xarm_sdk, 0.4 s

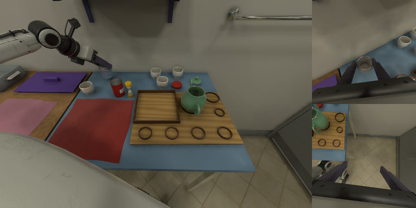R 395 -338 959, 24 7 -97, 30 -95 0, 128. L 546 507 876, 68 2 -73, 2 -100 0, 61. Base. Camera 142 32 1188, 62 27 -74, 41 -91 0
right.set_servo_cartesian([394.8, -338.5, 959.1, 179.9, -14.3, 17.3])
right.set_gripper_position(850)
left.set_servo_cartesian([545.9, 507.1, 875.6, 179.9, -43.0, 1.4])
left.set_gripper_position(403)
base.move(0.0, 0.0, 0.0)

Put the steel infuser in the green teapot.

left.set_servo_cartesian([545.1, 411.5, 891.9, 180.1, -43.0, -5.7])
left.set_gripper_position(306)
